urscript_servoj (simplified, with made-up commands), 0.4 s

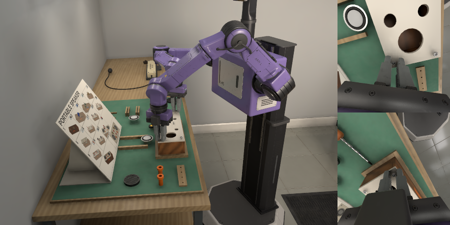R joints 89 44 96 128 -49 -116 -104, 361 -96 103, 0 0 -100, -73 68 0, 15. L joints 142 -3 19 93 4 -60 85, 525 114 103, 0 0 -100, -70 71 0, 15. Torso joints 692. Base. Camera 871 1084 732, -33 -83 -45, -92 39 -4
right: servoj([1.5483, 0.7617, 1.6723, 2.2376, -0.8554, -2.0239, -1.8147])
right: rq_move(214)
left: servoj([2.4828, -0.0468, 0.3299, 1.6159, 0.0724, -1.0480, 1.4800])
left: rq_move(213)
set_torso([0.692])
set_base([0.000, 0.000, 0.0000])

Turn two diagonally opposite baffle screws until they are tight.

right: servoj([1.4491, 0.7490, 1.7713, 2.2348, -0.8332, -2.1292, -2.3907])
left: servoj([2.5229, -0.1697, 0.2231, 1.6142, 0.2901, -1.0409, 1.9548])
set_torso([0.690])
set_base([0.000, 0.000, 0.0002])
